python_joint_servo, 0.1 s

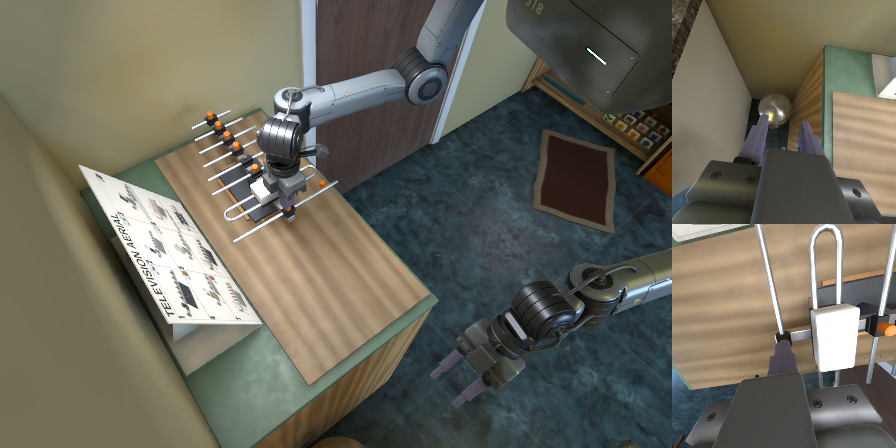R joints 12 -2 5 80 -56 -94 40, 475 -191 150, 0 0 -100, 22 -98 0, 0. L joints -34 18 -2 123 4 -51 23, 371 317 207, 63 11 -77, 17 -99 0, 44. Torso joints 653. Base. Camera 642 371 967, -25 -48 -84, -91 42 4
right.servo_j([0.216, -0.042, 0.079, 1.402, -0.984, -1.641, 0.695])
right.gripper.move(0.000)
left.servo_j([-0.598, 0.319, -0.027, 2.152, 0.066, -0.883, 0.394])
left.gripper.move(0.044)
torso.move(0.653)
base.move(0.000, 0.000, 0.000)

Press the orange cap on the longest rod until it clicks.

right.servo_j([0.218, -0.015, 0.054, 1.376, -0.972, -1.604, 0.704])
left.servo_j([-0.597, 0.319, -0.027, 2.153, 0.067, -0.885, 0.393])
